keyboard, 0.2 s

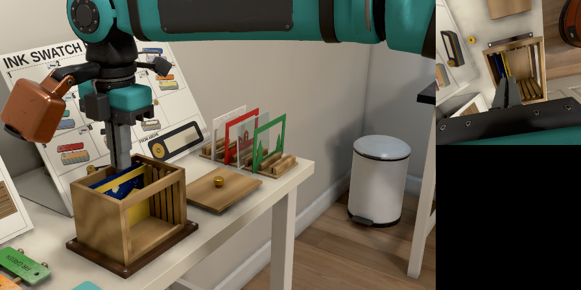R -153 315 706, 0 100 0, 80 0 -60, 4. Camera 1247, 0 38 92, 100 1 0

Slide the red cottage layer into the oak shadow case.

> d22 r6 w33 z14
